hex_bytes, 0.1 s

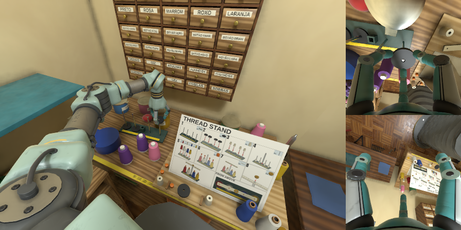R 454 131 -20, 0 100 0, -82 0 57, 142, tips 0 -82 147, 71 41 147, -71 41 147. L -80 541 608, -1 100 0, 94 1 35, 51, tips 0 32 147, 29 -17 147, -29 -17 146. Base. Camera 1536, 0 65 76, 100 0 0

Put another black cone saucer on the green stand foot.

8008008008008008000008008008008008008008008008008057FE86D800800800BEB800800800800800800800800800800800800
